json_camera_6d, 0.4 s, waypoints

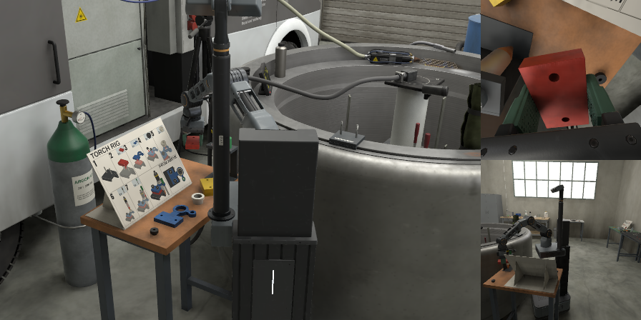R -198 -78 2430, -1 90 43, -100 -1 0, 56. Base. Camera 1949, 1 -90 -43
{"arm": {"position": [-0.198, -0.078, 2.430], "rotation": [-0.004, 0.432, -0.902, -1.000, -0.013, -0.002], "gripper": 0.056}, "base": [0.000, 0.000, 0.000]}

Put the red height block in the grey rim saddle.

{"arm": {"position": [-0.141, -0.207, 2.370], "rotation": [-0.400, 0.391, -0.829, -0.916, -0.180, 0.358], "gripper": 0.046}, "base": [0.000, 0.000, 0.000]}
